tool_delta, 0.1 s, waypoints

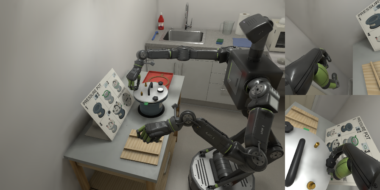R -84 737 1108, 1 100 1, -63 1 -78, 27, tips 14 26 124, 23 69 125, 5 68 125, -10 41 57, -21 41 52. L -20 691 597, -44 89 -5, 89 45 10, 24, tips 17 -20 106, 17 -74 108, 6 -44 74, -10 -40 66, -22 -39 59. Base. Camera 910, -3 59 81, 100 5 0

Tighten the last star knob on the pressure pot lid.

R500500499500500506486t506539483i497477492m500482492r500500499l500500500 L500500500499500500501t499501500i500500500m500500499r500500499l500500500 B500500500
